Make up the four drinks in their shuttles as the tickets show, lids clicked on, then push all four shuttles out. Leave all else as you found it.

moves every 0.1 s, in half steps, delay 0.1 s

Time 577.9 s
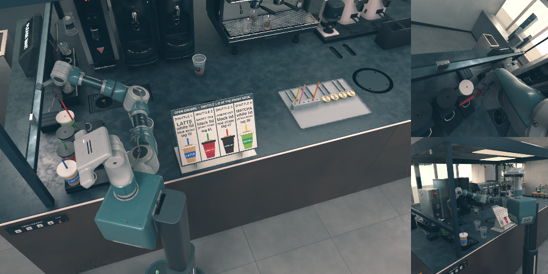C550 R322766533499600500425500566000t515539624i524553626m507555625r490541563l479540556e418747509

hold
hold
hold
hold
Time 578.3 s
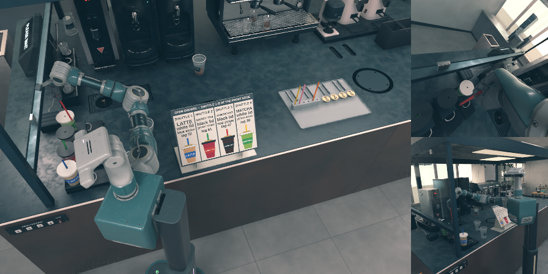C550 R321767533499600500424500565000t515539624i524553626m507555625r490541563l479540556e418747509

R491512489499500504500
R475526481497500508500
R468534476495500509500
R468536476495502509500
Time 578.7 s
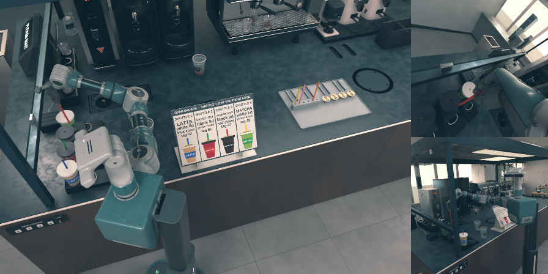C550 R318770531496600498424498565000t515539624i524553626m507555625r490541562l479540556e417749509

R477536481497502508500
R488532487
R496524492499500502500
R499516496
